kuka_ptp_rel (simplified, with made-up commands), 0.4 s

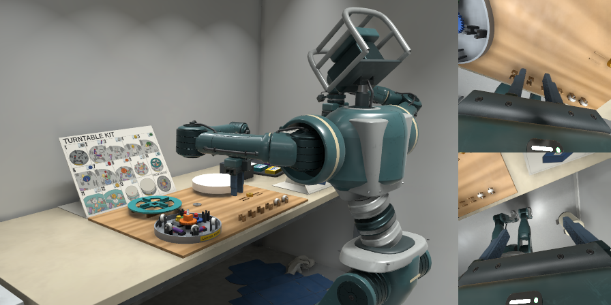R joints 123 73 -91 126 -63 109 -123, 306 -293 264, -1 0 -100, 0 -100 0, 110. L joints 92 33 -93 106 -89 87 -88, 427 100 94, 0 0 -100, 32 -95 0, 35. Torso joints 384. Base. Camera -626 1130 531, 71 -67 -20, -68 -73 1

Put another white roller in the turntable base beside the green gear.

R: PTP_REL {A1 0.11, A2 -0.10, A3 0.08, A4 -0.12, A5 0.15, A6 0.13, A7 0.05}
L: PTP_REL {A1 -0.74, A2 -18.83, A3 -1.26, A4 -7.92, A5 -0.66, A6 -1.63, A7 3.62}
SET_torso({t1 -1.1})
